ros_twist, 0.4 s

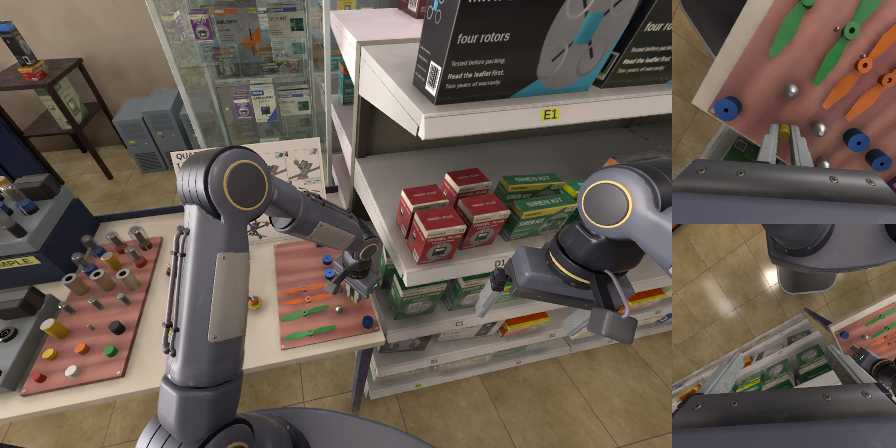R 307 -205 305, 0 0 -100, 0 100 0, 110. L 453 62 18, 0 0 -100, 54 84 0, 15. Base. Camera 51 18 701, 68 16 -72, 23 -97 0

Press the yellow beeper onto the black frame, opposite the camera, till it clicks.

right_twist: {linear: {x: 0.000, y: 0.000, z: 0.000}, angular: {x: 0.00, y: 0.00, z: 0.00}}
right_gripper: {position: 0.110}
left_twist: {linear: {x: 0.001, y: 0.031, z: 0.069}, angular: {x: 0.00, y: 0.00, z: 0.02}}
left_gripper: {position: 0.000}
cmd_vel: {linear: {x: 0.000, y: 0.000}, angular: {z: 0.000}}
